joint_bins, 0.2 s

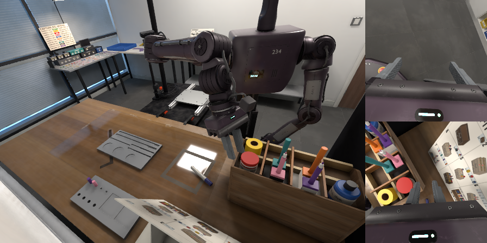R joints 119 50 -103 98 -71 15 -79, 571 -187 1214, 32 27 -91, 66 -75 1, 27. L joints 19 8 -124 50 -68 -44 125, 17 271 614, -20 66 -72, 71 61 36, 110. Torso joints 834. Base. Camera 906 -270 1576, -79 -13 -60, -9 99 -10

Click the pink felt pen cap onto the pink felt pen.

124 148 124 132 127 116 126 63 128 128 128 128 128 128 128 255 128 128 128 128
